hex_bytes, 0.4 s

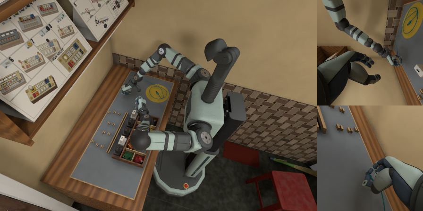R -139 1182 940, 3 100 0, -99 2 -17, 2, tips 14 28 90, 16 47 92, 5 38 53, -8 36 47. L -43 978 708, -58 65 49, -25 43 -87, 32, tips 13 -17 104, 20 -62 105, 5 -62 106, -8 -34 55. Base. Camera 1224, 8 81 58, 99 -10 0

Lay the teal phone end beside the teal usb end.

8A660673A8BA881534FFF80080080080080080080080080080080080080080080080080080098C800800800800800800800800800800800800800800800
